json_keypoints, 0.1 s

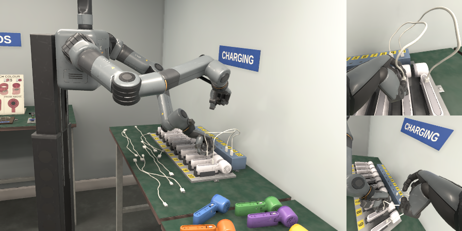R 622 -102 320, -12 26 -96, 53 83 16, 6, tips 17 31 108, 25 62 109, 6 44 75, -13 41 67. L 615 -35 76, 24 -41 -88, -83 -55 2, 0, tips 16 -35 107, 24 -52 109, 6 -45 63, -13 -42 57. Base. Camera 439 -1431 627, 1 97 -25, 100 1 5
{"right": {"points": [637.0, -133.1, 434.9, 615.1, -112.8, 318.0, 629.0, -91.1, 322.0], "thumb": [17.5, 30.7, 107.7], "index": [25.3, 62.2, 108.6], "middle": [5.6, 44.1, 74.7], "ring": [-13.1, 40.5, 66.8]}, "left": {"points": [585.3, 13.6, 181.6, 606.2, -40.7, 76.2, 622.9, -29.7, 75.7], "thumb": [16.1, -34.7, 107.2], "index": [24.4, -51.7, 108.7], "middle": [5.6, -44.8, 63.4], "ring": [-13.5, -42.1, 57.2]}, "base": [0.0, 0.0, 0.000]}

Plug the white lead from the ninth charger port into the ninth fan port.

{"right": {"points": [637.1, -133.4, 434.7, 615.1, -113.2, 317.7, 629.2, -91.2, 321.9], "thumb": [17.2, 29.9, 107.5], "index": [25.4, 62.6, 108.8], "middle": [5.6, 44.2, 74.8], "ring": [-13.2, 40.8, 66.7]}, "left": {"points": [584.9, 14.4, 180.1, 605.8, -40.8, 75.1, 622.4, -29.8, 74.5], "thumb": [19.5, -47.6, 100.8], "index": [23.4, -40.1, 101.0], "middle": [5.6, -44.3, 64.0], "ring": [-13.4, -42.1, 57.1]}}
